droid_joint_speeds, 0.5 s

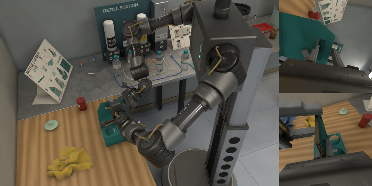R joints 77 3 -126 101 -22 -71 -40, 536 32 180, 77 27 -57, 33 -94 0, 6. L joints 60 38 -102 98 11 1 -29, 560 46 242, 42 -87 -25, 10 -23 97, 42. Torso joints 928. Base. Camera 359 988 1144, 4 -75 -66, -100 0 -5

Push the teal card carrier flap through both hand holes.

[-0.05, -0.02, 0.07, -0.02, -0.07, -0.02, -0.01, 1.00, -0.08, -0.07, 0.04, -0.10, 0.10, 0.08, -0.03, 0.98, 0.000, 0.000, 0.000, 0.000]
